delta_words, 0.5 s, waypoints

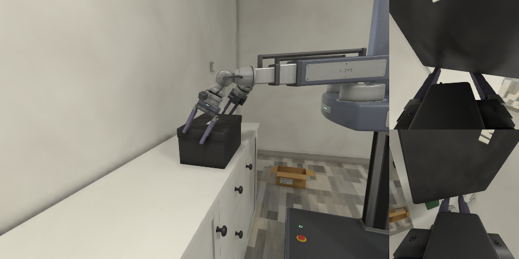R 150 205 1078, -41 78 48, -82 -54 17, 21. L -16 224 782, -50 86 -3, 78 44 -45, 70. Camera 357, -1 25 97, 100 6 0

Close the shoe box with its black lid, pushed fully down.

R left 3 down 6 near 5 tipnear 1 close 1 L right 2 down 5 away 4 tipaway 0 open 1
